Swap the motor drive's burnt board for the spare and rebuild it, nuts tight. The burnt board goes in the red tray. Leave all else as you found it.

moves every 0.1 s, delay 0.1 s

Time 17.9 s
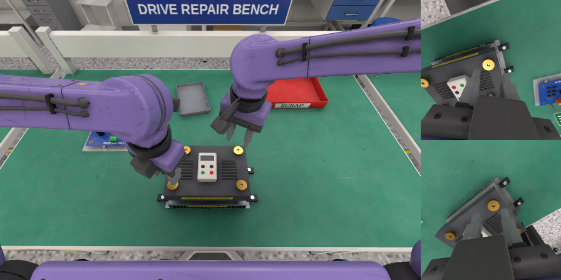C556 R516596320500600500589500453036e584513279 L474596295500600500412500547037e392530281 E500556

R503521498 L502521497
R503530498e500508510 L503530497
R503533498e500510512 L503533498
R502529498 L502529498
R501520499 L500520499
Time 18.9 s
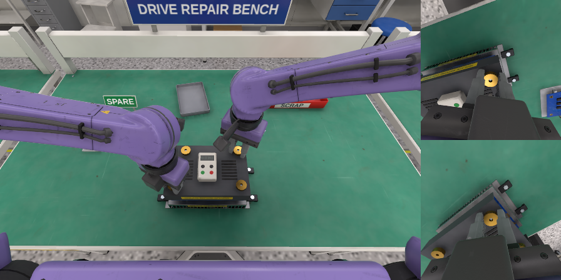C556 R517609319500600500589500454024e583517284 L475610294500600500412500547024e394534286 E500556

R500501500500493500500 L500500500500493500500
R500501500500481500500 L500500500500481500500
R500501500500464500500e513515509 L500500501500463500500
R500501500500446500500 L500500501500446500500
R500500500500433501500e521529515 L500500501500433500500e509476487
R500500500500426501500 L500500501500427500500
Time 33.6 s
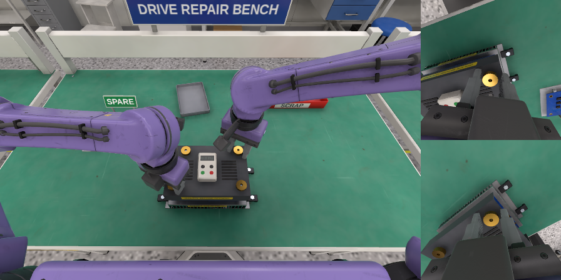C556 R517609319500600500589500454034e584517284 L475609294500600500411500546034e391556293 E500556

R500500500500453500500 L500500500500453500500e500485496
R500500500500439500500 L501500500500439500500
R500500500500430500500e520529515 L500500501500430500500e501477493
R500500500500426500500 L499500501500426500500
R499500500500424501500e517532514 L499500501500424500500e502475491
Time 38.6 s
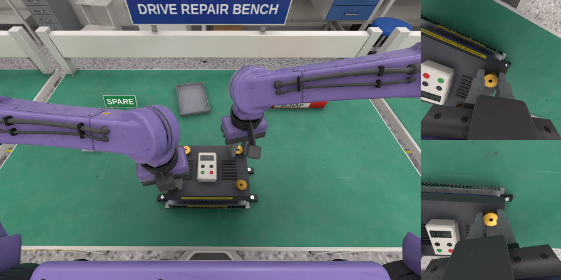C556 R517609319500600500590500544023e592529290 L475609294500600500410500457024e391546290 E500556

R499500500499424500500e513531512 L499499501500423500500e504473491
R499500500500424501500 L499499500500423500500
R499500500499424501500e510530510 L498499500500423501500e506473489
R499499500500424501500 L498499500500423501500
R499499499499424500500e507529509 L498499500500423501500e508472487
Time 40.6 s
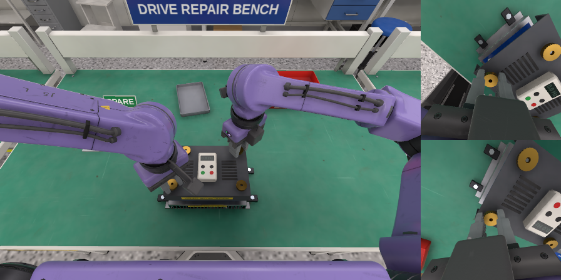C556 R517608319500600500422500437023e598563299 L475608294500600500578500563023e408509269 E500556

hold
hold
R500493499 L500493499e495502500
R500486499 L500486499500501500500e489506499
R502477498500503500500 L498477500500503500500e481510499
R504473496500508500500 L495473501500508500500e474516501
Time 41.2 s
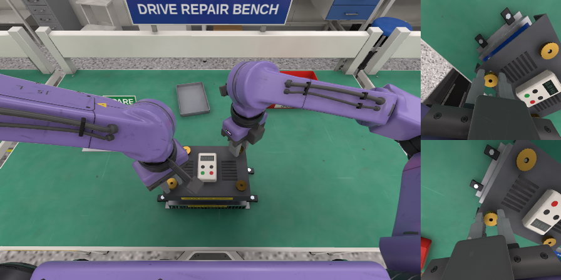C556 R517605319500600500422500438023e598560299 L475604294500600500579500562023e405510268 E500556

R512477492500522500500 L487478505500522500500e465526506
R521486487500538500500 L478487509500538500500e460534507
R530494482500552500500 L469495512500552500500e457541505
R535498478499561500500 L465498513500561501500e457544501
R538499475499565500500 L462500513501565501500e460545497
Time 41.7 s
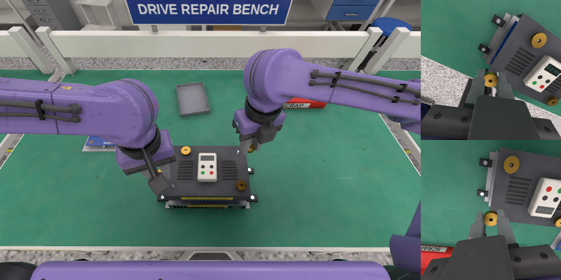C556 R526599314500600501401500485023e607552291 L466599297501600500599499514023e389524270 E500556

R538501475499567499500 L462501513501567501500e464542492
R537506476499568499500 L463507513501567501500
R534515478499568499500 L466515512500567501500
R527532482499565500500e523511471 L473533510500565501500
R520549487499561500500 L480549507500562501500
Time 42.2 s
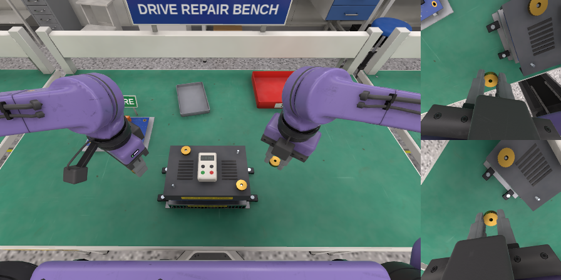C556 R540603305500600500430500571023e619550276 L452603303501600500571499429023e376541267 E500556

R512564492500555500500 L489564504501555501500
R506570496500548499500 L495571502501549500500
R502566497500540499500 L498567500501540500500e499531514
R500557498500532500500 L500558499500533500500e499526513
R500542499501522500500 L501543498500523500500
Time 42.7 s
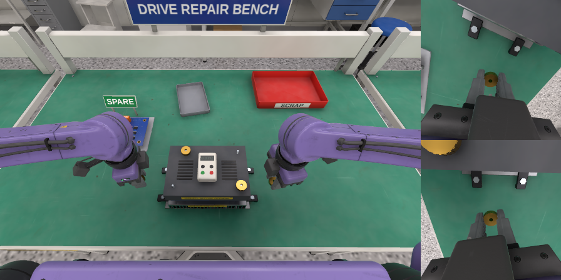C556 R543629303501600499488501599023e621558276 L449629304500600500513500401023e374554272 E500556

R500530499501513500500 L501531499500514500500
R500520500 L501521499
R500514500 L500515500
R500508500500501500500 L500509500
hold
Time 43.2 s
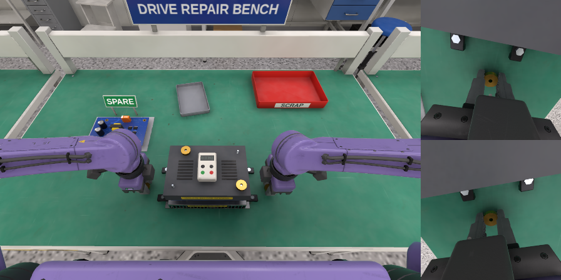C556 R543638303500600500499500600023e620561278 L449638304500600500500500400023e375557275 E500556

hold
hold
hold
R500500500500500500513 L500500499500500500513
hold
hold
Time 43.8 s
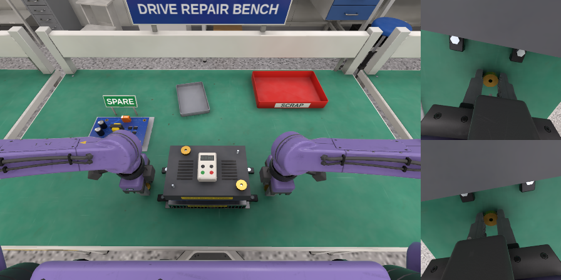C556 R543638303500600500500500600036e620561278 L449638303500600500500500400036e375558275 E500556

L500500500
R500497500 L500496500
R500490500e502501497 L500489500
R500475500e502494495 L500475500
R500458500e504485491 L500457500
R500442500e503476489 L500441500
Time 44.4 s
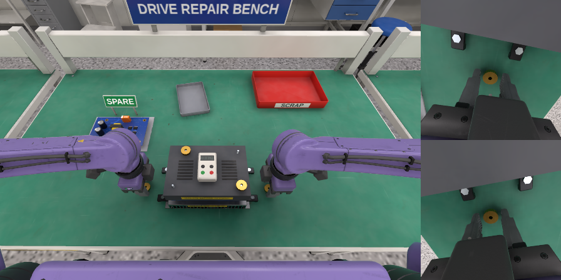C556 R543634303500600500500500600036e621559276 L449634303500600500500500400036e374555273 E500556

R500431499e502474488 L500430500500501500500
R497427498500507500500 L504427501500508500500
R492429497500519500500 L510429504500520500500
R486441495499535500500 L518442508500535500500e514476511
R480460493499550500500 L525460512499550500500e519483523
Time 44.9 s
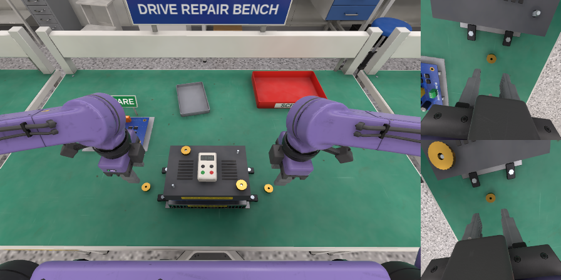C556 R542609303500600501507499600036e621550273 L450609304500600500493500400036e374547269 E500556

R476478492499561500500 L530478515499561500500e523491532
R474490492500566500500 L533491516499567500500e525498536
R473496492500568500500 L534497517500569500500e526504537
R473499491500569500500 L534499516500569499500e527509536
R473500491500569500500 L534500516500569499500e527512535
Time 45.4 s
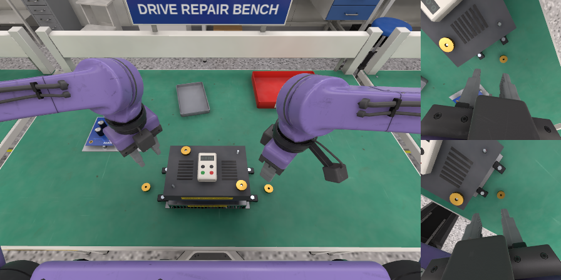C556 R532599299501600500582499557036e610532276 L463599310499600500417499444036e385544283 E500556

R473500491500569500500 L534500516500569499500e527515533
R473500491500568501500 L534501517500568499500e528517532
R474500491500566501500 L533501516501566499500e528518529
R478500492500558501500 L529501514501558499500e524518524
R483500494500545500500 L523500510501545499500e520515518
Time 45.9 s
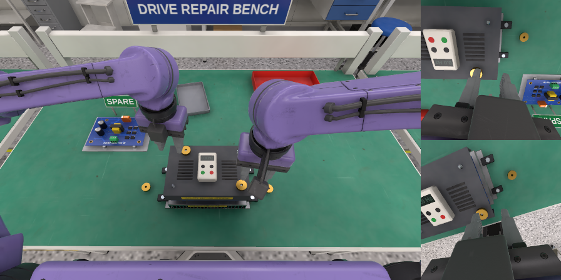C556 R521599295500600500594500467036e597517274 L476599317500600499406500534036e396550296 E500556

R488500496500530500500 L515500507500529499500
R494499498500516500500 L508500504500515500500
hold
hold
R500500500
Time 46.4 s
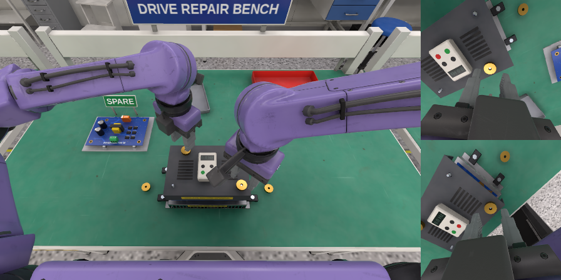C556 R517598294500600500577499437036e592513272 L481599319500600500423500563036e400552299 E500556

hold
R500501500 L500501499
R500506500 L500506499
R500512499 L500512500
R499521499 L500521500
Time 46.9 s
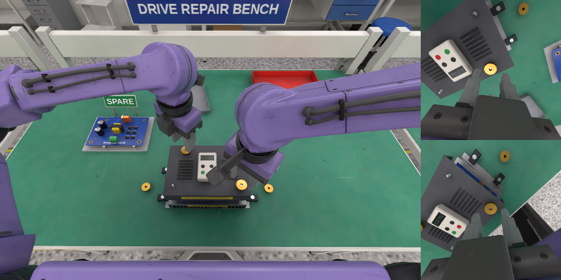C556 R517600294500600500577500437036e592513273 L481600319500600500423500563036e400553299 E500556

R499526500 L500526500500501499500
R499526500e493504513 L500526500
R500520500e495504511 L500520500
R500513500e498503507 L501512500
R501506500501500500478e499501503 L501506499501500500477
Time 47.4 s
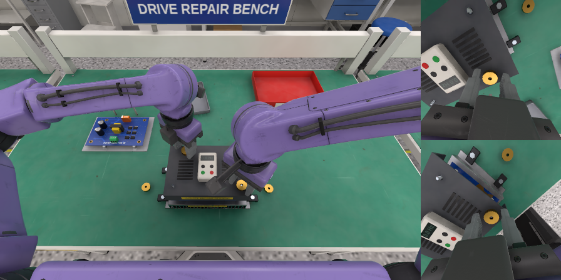C556 R517609294500600500577499437036e589514277 L481609319501600500423501564036e399558300 E500556

R500502499
hold
hold
R500500499500498501500 L500500500500498500500
R500500500500488501500 L500500500500487500500e501498500
R500500500500473500500 L500500500500472500500
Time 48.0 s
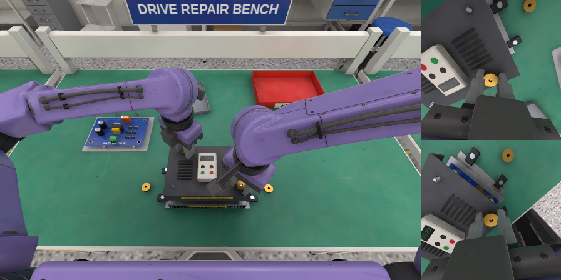C556 R517610294500600500578500438025e589515278 L481610319501600500422500563025e399558300 E500556

R500500500500454500500e512520515 L500500500500453500500e501486498
R500500500500439500500 L500500500499439500500
R500500500500430500500e517531521 L500500500499430500500e502476495
R500500500500426500500 L500500500499426500500
R499500500500425500500e515533519 L500500500500424500500e503474494
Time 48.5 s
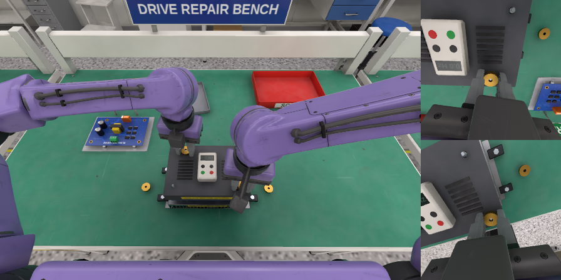C556 R517610294500600500600500494023e593522283 L481610319500600500400500507025e399552299 E500556

R499500500500424500500 L500500500500424500500
R499500500500424500500e511533516 L499500500500424500500e505474493
R499500500499424500500 L499500500500424500500
R499500500499424500500e508532514 L499500500500424500500e507473492
R499500500499424500500 L499500500500424500500
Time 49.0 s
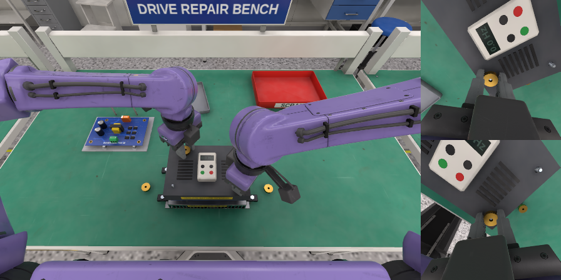C556 R517609294500600500545499589023e599537291 L481609319500600500455500411025e402539295 E500556

R499500500499424501500e506531512 L499500500500424500500e510472490
R498500500500424501500 L499500500500424500500
R498500499500424501500e504531510 L499500499500424500500e513471488
R499500499500424500500 L499500499500424500500
R499500499500424500500e502531508 L499500499499424500500e517471486
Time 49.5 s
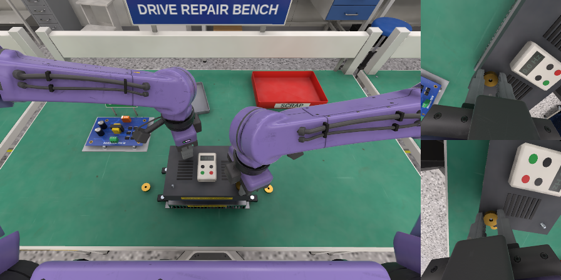C556 R517610294500600500444500583023e601548295 L481610319500600500556500417025e407527290 E500556

R499500499500424500500 L499500499499424500500
R499500499499424500500e500531507 L499500499500424500500e521471483
R499500499499426500500 L500500499500426500500
R499500499499435500500 L500500499500435500500
R499500499500449500500e498521504 L500500499500449500500e519481486
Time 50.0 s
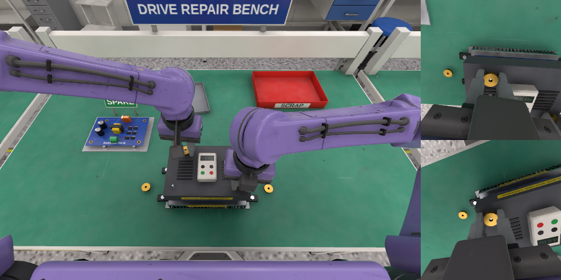C556 R517610294500600500400500492023e601559297 L481610319500600500600500508025e416515284 E500556

R500500499500478500500 L500500499500479500500
R500500499500509500511 L500500499500509500510
R500500499500539500500e501486497 L500500499500539500500e484516512
R500500499500559500500 L500500499500559500500
R499500499500570500500e501475494 L499500500500570500500e475529519
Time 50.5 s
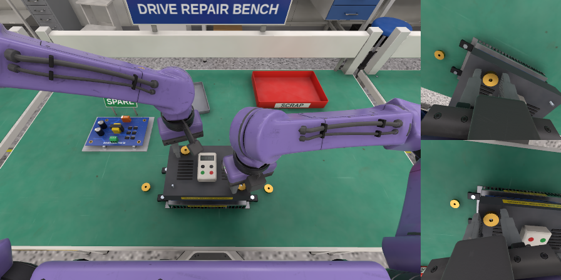C556 R517609294500600500401500487034e601558297 L481610319500600500599500514035e414517285 E500556

R499500500500574500500 L499500501500574500500
R500500500500575500500e500473493 L500500501500575500500e479532517
R500500500500576500500 L500500500501575500500
R500500500500576500500e499473491 L500500500501576500500e483532515
R500499500500576500500 L500500500501576500500
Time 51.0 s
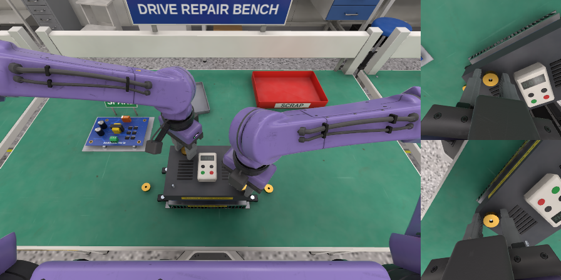C556 R517610294500600500438500578034e601547294 L481609319500600500562500422035e406529291 E500556

R500499500500576500500e497472490 L500500500500576500500e487531512
R500499500500576500500 L500500500500576500500
R500500500500576500500e495473489 L500500501500576500500e491529510
R500500500500576500500 L500500500501576500500
R500500500500576500500e493472487 L500500500501575500500e493529509
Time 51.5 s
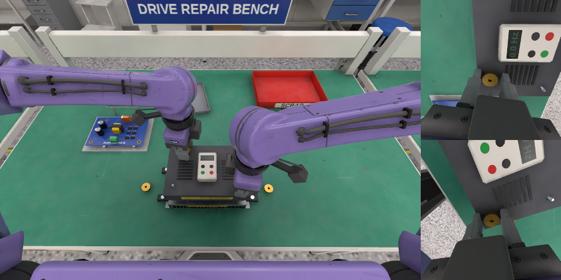C556 R517609294500600500538500592034e599535290 L481609319500600500461500408035e401541296 E500556

R500500500500576500500 L500500500501576500500
R500500500500576500500e490471484 L500500500500576500500e495529509
R500499500500576500500 L499500500500576500500
R500499500500576500500e486470481 L500501500500576500500e497528507
R500499500500574500500 L500501500501574500500
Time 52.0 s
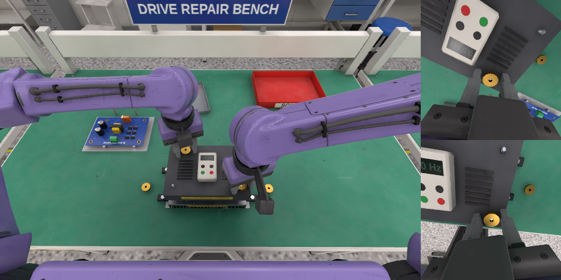C556 R517609294500600500599500511034e594522283 L481609319500600500401500489035e400552298 E500556

R500500500500565500500e486474482 L500500500501565500500
R500500500500551500500 L500500500501550500500
R500500500500521500500 L500500500500521500500e501509502
R500500500500490500479 L500500500500490500479
R501500500500460500500e512518513 L500500500500461500500
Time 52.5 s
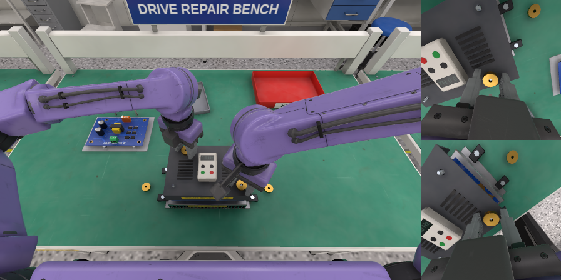C556 R517609294500600500583500444034e590516279 L481609319500600500417500555035e399558300 E500556

R501500500500441500500 L500500500500441500500
R500500501500431501500e518532520 L500500500500430500500e502476495
R500500501500426501500 L500500500500426500500
R499500501500425501500e516534519 L500500500500425500500e503475494
R499500501500424501500 L500500500500424500500
